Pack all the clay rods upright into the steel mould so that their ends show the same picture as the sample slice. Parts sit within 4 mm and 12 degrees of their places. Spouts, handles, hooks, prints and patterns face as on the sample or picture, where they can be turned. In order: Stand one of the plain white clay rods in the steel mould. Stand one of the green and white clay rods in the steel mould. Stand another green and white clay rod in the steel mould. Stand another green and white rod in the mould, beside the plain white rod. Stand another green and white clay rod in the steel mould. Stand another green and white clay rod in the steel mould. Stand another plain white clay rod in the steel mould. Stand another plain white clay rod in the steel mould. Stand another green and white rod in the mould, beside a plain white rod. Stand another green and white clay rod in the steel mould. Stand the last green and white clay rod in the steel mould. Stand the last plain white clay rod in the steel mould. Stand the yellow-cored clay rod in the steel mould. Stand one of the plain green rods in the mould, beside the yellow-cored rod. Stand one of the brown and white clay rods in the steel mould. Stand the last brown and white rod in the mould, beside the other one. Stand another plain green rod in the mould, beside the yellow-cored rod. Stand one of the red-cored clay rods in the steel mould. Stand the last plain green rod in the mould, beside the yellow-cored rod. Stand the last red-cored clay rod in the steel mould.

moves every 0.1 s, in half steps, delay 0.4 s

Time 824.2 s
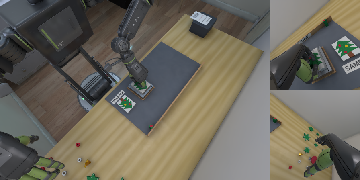C566 R432602244500600500576500435096t515488623i521606624m504606625r487607622l472604602e350595259 L496655323497600498423499564005t518467606i518440608m507454562r490457556l478458551e511576403

L500484497m500500506r500502507l500501504
L507484480500502500500m500500506l500501503
L514486457501502498500i499500500m500501505r500500503l500500502
L519490432m500501504r500500502e484498449
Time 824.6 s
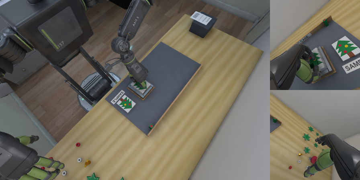C566 R432602244500600500576500435096t515488623i521606624m504606625r487607622l472604602e350595259 L496654323498600498423500564011t518472606i518436608m507455565r490458558l478459552e511575403

L524494415501502498500r500500502l501500502e478504433
L528498407e477514429
L529500406m500500501l500500502e475524428
L529502406500502497500r500501501e469530426
